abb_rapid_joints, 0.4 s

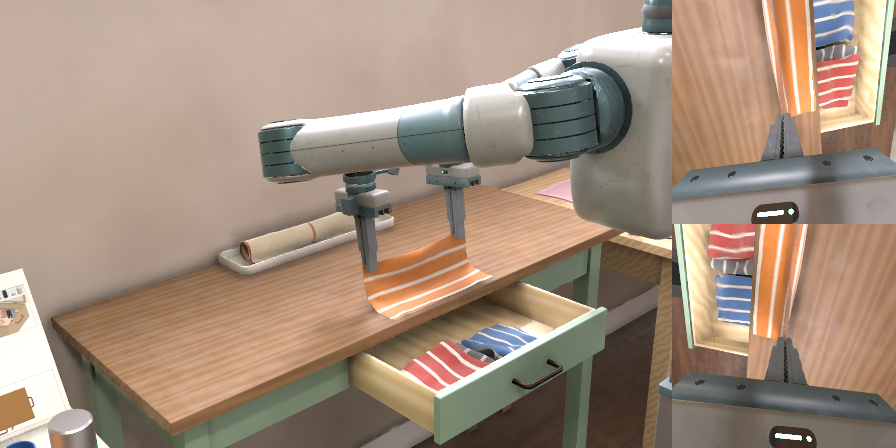R joints 84 28 -104 94 90 -76 -24, 583 -126 950, -13 0 -99, 99 -1 -13, 2. L joints 79 31 -97 94 86 -81 -27, 586 146 951, -13 0 -99, -99 1 13, 2. Torso joints 846. Base. Camera -589 1182 1622, 73 -59 -34, -64 -77 -4
T_ROB_R: MoveAbsJ [83.6,28.0,-104.2,93.9,90.1,-76.0,-23.9], vmax, fine, tool0;
T_ROB_R: g_MoveTo 2.4;
T_ROB_L: MoveAbsJ [79.3,30.7,-97.4,94.1,86.4,-81.1,-26.7], vmax, fine, tool0;
T_ROB_L: g_MoveTo 2.5;
Set_torso [846.5];
Set_base [0.0,0.0,0.0];

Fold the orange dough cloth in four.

T_ROB_R: MoveAbsJ [79.7,22.1,-102.8,75.2,96.0,-79.1,-37.4], vmax, fine, tool0;
T_ROB_R: g_MoveTo 0.7;
T_ROB_L: MoveAbsJ [76.5,24.0,-96.7,75.1,91.4,-83.6,-39.6], vmax, fine, tool0;
T_ROB_L: g_MoveTo 0.0;
